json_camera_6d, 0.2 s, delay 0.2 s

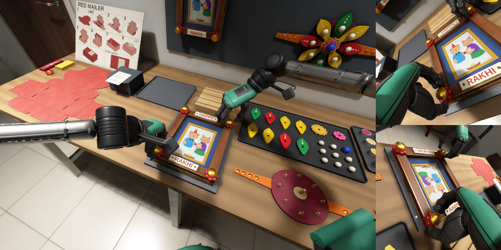R 154 -17 586, -4 68 74, -97 14 -18, 35, tips 15 22 124, 23 71 125, 7 72 125, -10 40 66, -22 40 59. L -95 71 489, -5 68 73, -30 69 -66, 35, tips 15 -22 124, 24 -72 126, 7 -72 125, -10 -40 66, -21 -39 59. Base. Head -19 39. Camera 472, 5 -68 -73
{"right": {"position": [0.154, -0.017, 0.586], "rotation": [0.225, 0.724, -0.652, -0.974, 0.139, -0.181], "gripper": 0.035, "thumb": [0.015, 0.022, 0.124], "index": [0.023, 0.071, 0.125], "middle": [0.007, 0.072, 0.125], "ring": [-0.010, 0.040, 0.066], "little": [-0.022, 0.040, 0.059]}, "left": {"position": [-0.095, 0.071, 0.489], "rotation": [0.953, 0.251, -0.171, -0.300, 0.686, -0.663], "gripper": 0.035, "thumb": [0.015, -0.022, 0.124], "index": [0.024, -0.072, 0.126], "middle": [0.007, -0.072, 0.125], "ring": [-0.010, -0.040, 0.066], "little": [-0.021, -0.039, 0.059]}, "base": [0.000, 0.000, 0.000], "head": [-0.335, 0.681]}

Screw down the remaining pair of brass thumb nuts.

{"right": {"position": [0.155, -0.017, 0.586], "rotation": [0.930, 0.296, -0.217, -0.364, 0.674, -0.643], "gripper": 0.035, "thumb": [0.015, 0.022, 0.124], "index": [0.023, 0.071, 0.125], "middle": [0.007, 0.072, 0.125], "ring": [-0.010, 0.041, 0.066], "little": [-0.021, 0.040, 0.058]}, "left": {"position": [-0.096, 0.070, 0.490], "rotation": [0.777, -0.435, 0.455, 0.627, 0.591, -0.507], "gripper": 0.036, "thumb": [0.015, -0.022, 0.124], "index": [0.024, -0.072, 0.126], "middle": [0.007, -0.072, 0.125], "ring": [-0.010, -0.040, 0.065], "little": [-0.021, -0.039, 0.059]}, "base": [0.000, 0.000, 0.000], "head": [-0.334, 0.681]}
